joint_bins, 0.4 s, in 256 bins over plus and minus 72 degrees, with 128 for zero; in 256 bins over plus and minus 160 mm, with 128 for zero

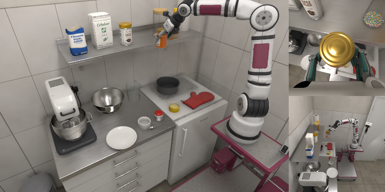R joints 126 12 61 89 -23 46 -160, 304 -572 1443, 13 -63 -76, -98 -21 0, 69. Torso joints 545. Camera 981 349 1810, -42 -70 -57, -85 52 -1

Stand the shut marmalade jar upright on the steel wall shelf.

131 129 133 121 127 135 129 126 128
